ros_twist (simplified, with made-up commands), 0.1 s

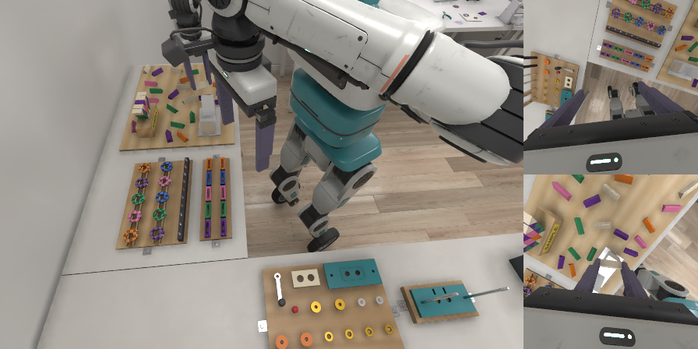R 351 -335 985, 0 -1 -100, -100 -3 0, 50. L 423 123 1168, 0 0 -100, 0 -100 0, 128. Base. Camera 569 419 1532, -30 -47 -83, -86 52 2

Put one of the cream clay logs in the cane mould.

right_twist: {linear: {x: 0.040, y: 0.133, z: -0.073}, angular: {x: 0.01, y: 0.00, z: -0.69}}
right_gripper: {position: 0.047}
left_twist: {linear: {x: 0.000, y: 0.000, z: 0.000}, angular: {x: 0.00, y: 0.00, z: 0.00}}
left_gripper: {position: 0.128}
cmd_vel: {linear: {x: 0.000, y: 0.000}, angular: {z: 0.00}}
